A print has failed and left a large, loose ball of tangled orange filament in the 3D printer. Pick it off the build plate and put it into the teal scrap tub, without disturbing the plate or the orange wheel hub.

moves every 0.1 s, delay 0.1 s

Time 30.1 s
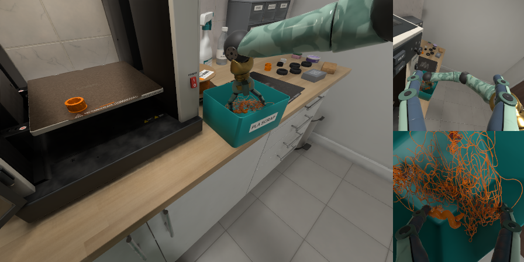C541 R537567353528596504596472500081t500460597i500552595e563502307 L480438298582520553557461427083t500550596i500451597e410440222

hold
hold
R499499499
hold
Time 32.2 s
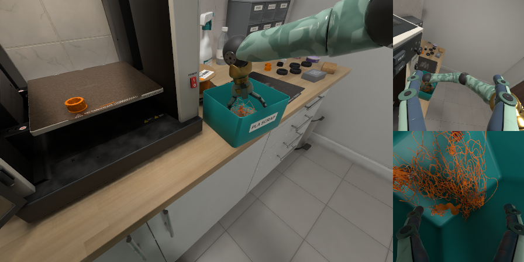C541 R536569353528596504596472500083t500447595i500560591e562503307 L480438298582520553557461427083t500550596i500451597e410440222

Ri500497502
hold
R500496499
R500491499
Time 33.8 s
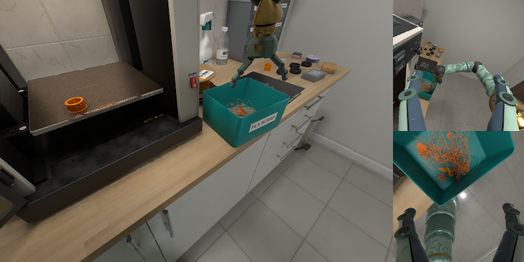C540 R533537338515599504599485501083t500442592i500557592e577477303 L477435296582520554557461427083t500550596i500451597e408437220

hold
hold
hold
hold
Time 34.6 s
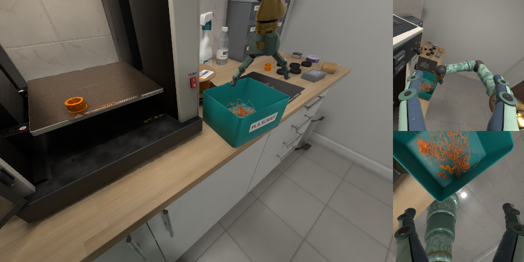C541 R536539338515599504599485500083t500442592i500557592e581477304 L480438298582520553557461427083t500550596i500451597e410440222

done
